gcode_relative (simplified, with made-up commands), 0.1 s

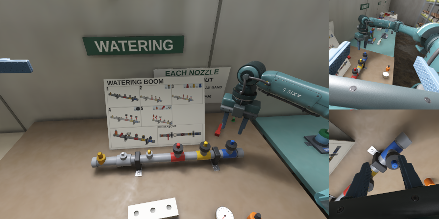R 439 -376 154, -4 3 -100, -72 -70 0, 47. L 362 141 449, -8 -99 -7, -100 8 0, 110. Base. Camera 113 -24 548, 77 -22 -60, -28 -96 0

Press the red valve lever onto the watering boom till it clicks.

T1 G91 G1 X6.4 Y-2.3 Z-4.5 A0.6 B-0.1 C10.0 S47.0
